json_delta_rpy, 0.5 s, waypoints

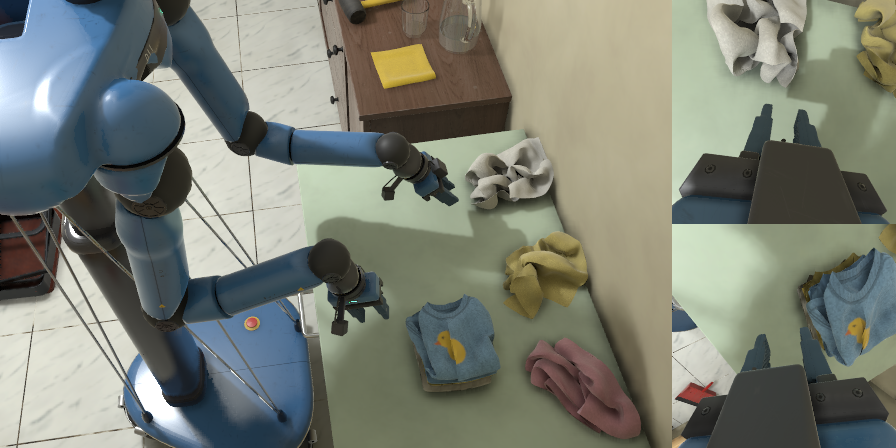R 398 -226 927, 34 1 -94, 93 -17 33, 40. L 625 85 871, 61 1 -79, 1 -100 0, 30. Base. Camera 297 -898 2172, 4 58 -81, 99 -13 -5

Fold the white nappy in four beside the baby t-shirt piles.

{"right": {"position": {"x": 0.0, "y": 0.0, "z": -0.6}}, "left": {"position": {"x": 56.2, "y": -5.5, "z": -18.6}}, "base": {"forward": 0.0, "left": 0.2, "turn_left": 0.0}}
